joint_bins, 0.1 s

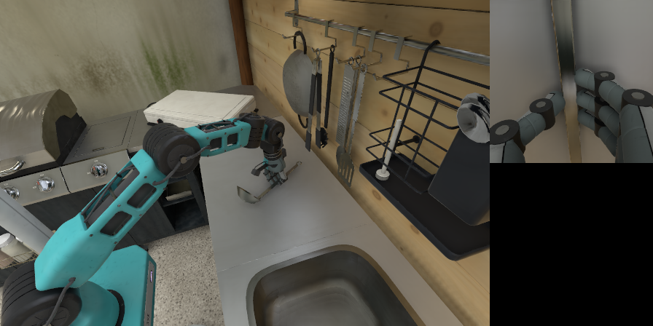R joints -26 60 56 1 60 -90, 617 285 18, 8 3 -100, -43 90 0, 7, tips 0 -12 121, 19 9 123, 0 10 123, -19 10 123. Camera 435 -296 613, 10 77 -63, 96 -24 -15

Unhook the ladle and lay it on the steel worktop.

128 128 128 128 128 128 20 128 127 128 128 129 128 128 129 128 128 129 128
